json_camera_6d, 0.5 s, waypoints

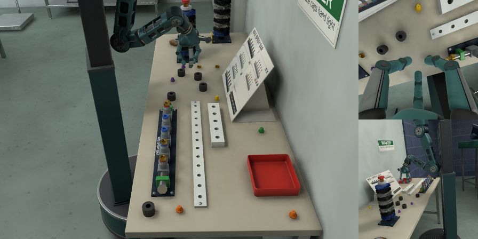R 47 -260 1603, 4 82 58, -78 38 -49, 34, tips 0 -25 152, 21 12 152, -22 13 153. Base. Camera 895, -3 -81 -58
{"arm": {"position": [0.047, -0.260, 1.603], "rotation": [0.622, 0.433, -0.652, -0.782, 0.384, -0.491], "gripper": 0.034, "thumb": [0.000, -0.025, 0.152], "index": [0.021, 0.012, 0.152], "middle": [-0.022, 0.013, 0.153]}, "base": [0.000, 0.000, 0.000]}

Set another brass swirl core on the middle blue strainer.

{"arm": {"position": [0.048, -0.247, 1.613], "rotation": [0.620, 0.433, -0.654, -0.784, 0.384, -0.488], "gripper": 0.033, "thumb": [0.000, -0.025, 0.152], "index": [0.021, 0.012, 0.152], "middle": [-0.022, 0.013, 0.153]}, "base": [0.000, 0.000, 0.000]}
